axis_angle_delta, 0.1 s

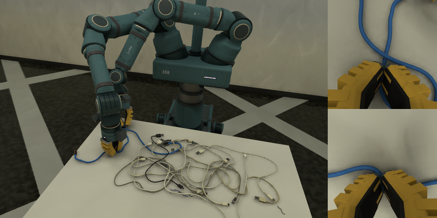R 638 -209 13, 0 0 -100, -95 32 0, 0. L 482 -228 17, 43 26 -86, 53 -85 0, 0. Camera 1243 102 611, -83 -18 -53, -23 97 3

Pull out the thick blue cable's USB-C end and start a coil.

right position: -0.7 0.1 -0.1; rotation: 0.00 0.00 -1.00 14.0
left position: 0.0 0.0 -0.1; rotation: -0.87 -0.48 0.11 0.1
